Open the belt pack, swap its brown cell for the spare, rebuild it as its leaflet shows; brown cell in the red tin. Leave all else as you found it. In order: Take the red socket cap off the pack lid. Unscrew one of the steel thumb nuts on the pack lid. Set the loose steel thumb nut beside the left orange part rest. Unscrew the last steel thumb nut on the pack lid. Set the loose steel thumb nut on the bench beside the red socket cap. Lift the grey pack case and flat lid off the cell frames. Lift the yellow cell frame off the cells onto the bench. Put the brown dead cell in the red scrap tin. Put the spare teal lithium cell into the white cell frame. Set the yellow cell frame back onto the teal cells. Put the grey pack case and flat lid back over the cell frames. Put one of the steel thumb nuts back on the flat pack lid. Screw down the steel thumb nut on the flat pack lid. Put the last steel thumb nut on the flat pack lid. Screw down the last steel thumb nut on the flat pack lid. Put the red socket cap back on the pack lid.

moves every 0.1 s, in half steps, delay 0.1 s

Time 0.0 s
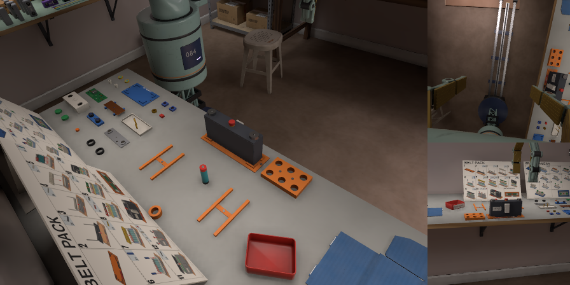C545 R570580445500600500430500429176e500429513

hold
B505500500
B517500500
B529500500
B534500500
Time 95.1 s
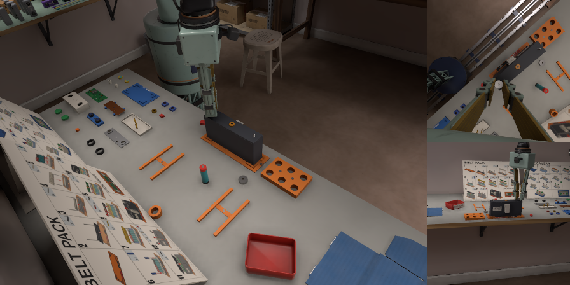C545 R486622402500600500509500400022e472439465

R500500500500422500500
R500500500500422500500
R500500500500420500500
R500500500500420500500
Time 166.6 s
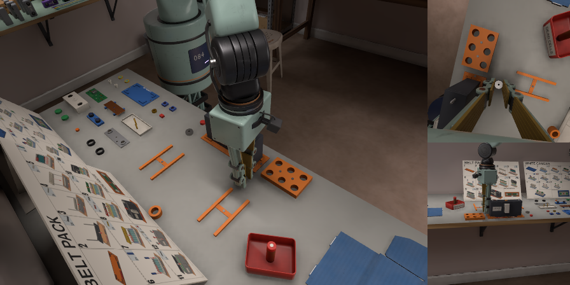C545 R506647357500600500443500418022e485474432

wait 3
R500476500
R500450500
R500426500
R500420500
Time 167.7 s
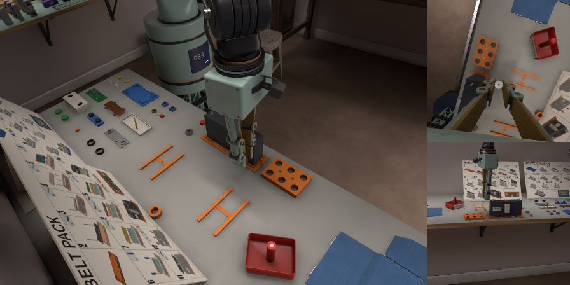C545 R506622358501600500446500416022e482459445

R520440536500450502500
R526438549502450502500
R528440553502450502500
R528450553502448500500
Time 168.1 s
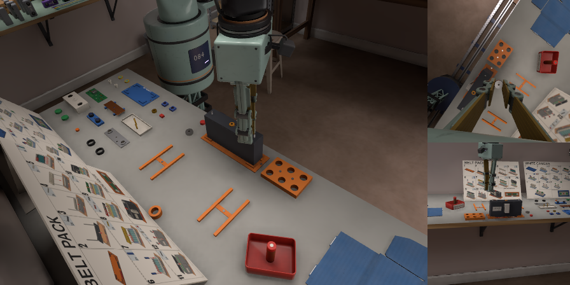C545 R509610365500600499476499403022e483451453

R523472544504446500500
R516496530504450500500
R508510513504470500500
R500512504
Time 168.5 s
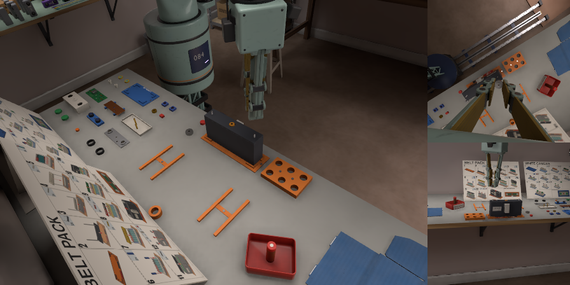C545 R514603374500600499516499401022e484444461

hold
R500504500
hold
hold
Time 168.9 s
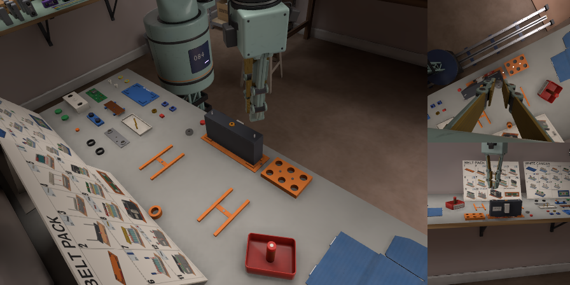C545 R515605375500600500519500402022e485445460

hold
hold
hold
R500528500
R500558500
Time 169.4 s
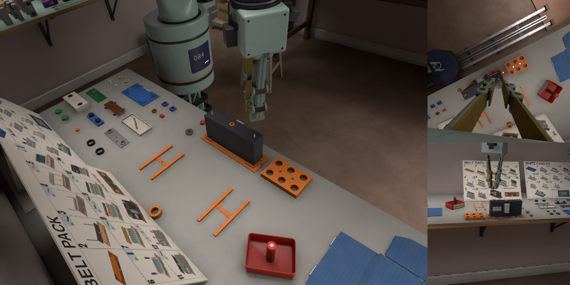C545 R515606375500600500519500402022e485445460

R500570498
R500558500
R500532500
hold
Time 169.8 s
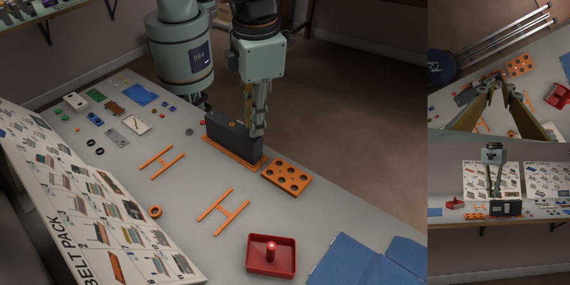C545 R515619375500600501519501402022e487451454

hold
hold
R500502500
R500504500
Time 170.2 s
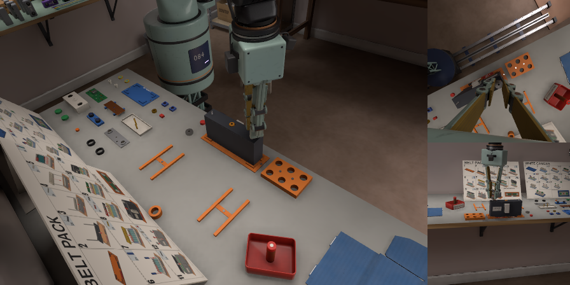C545 R515619375500600500519500402022e487451454

R500508500
R500510500
R500510500
R500508500
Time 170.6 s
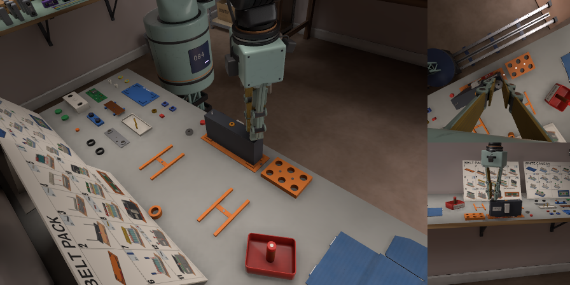C545 R515621375500600500519500402022e487452453

R500508500
R500506500
R500500500
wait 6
R500502500500506500500
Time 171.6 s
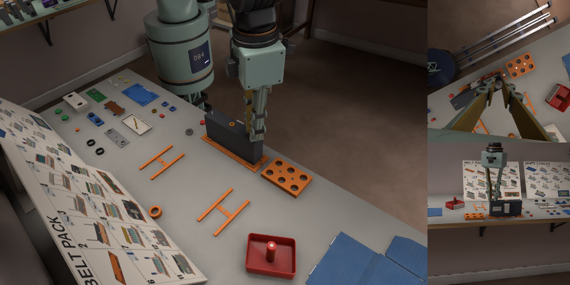C545 R515622375500600500519500402022e488453452

R500502500500534500500
R500502500500564500500
R500502500500576500500
R500502500500578500500
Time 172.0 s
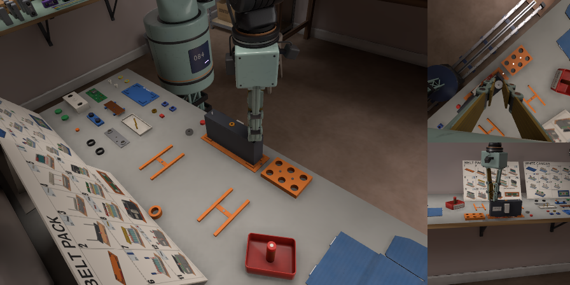C545 R515622375500600500486500401022e488453452

R500502500500578500500
R500502502500578500500
R500502502500578500500
R500502500500578500500
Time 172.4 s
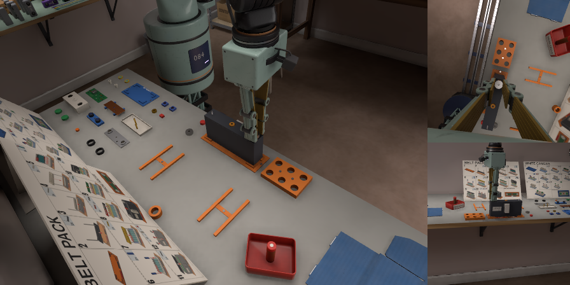C545 R515622375500600500433500426022e488453452

R500502500500578500500
R500502500500580500500
R500502500500578500500
R500502500502578500500
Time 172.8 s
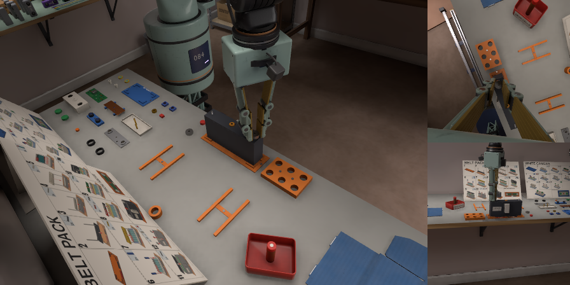C545 R515622375500600500401500485022e488453452

R500502502500578500500
R500502502500578500500
R500500502500578500500
R500502500502578500500
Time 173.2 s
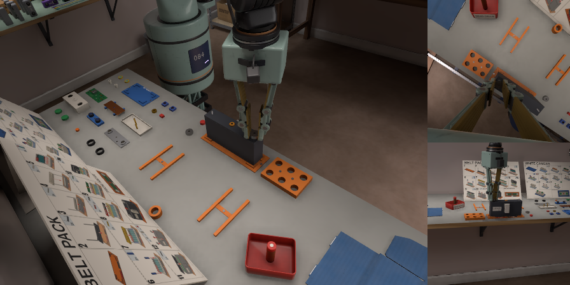C545 R515622375500600500407500537022e488453453

R500502500502578500500
R500500500500578500500
R500500500500578500500
R502500500500578500500
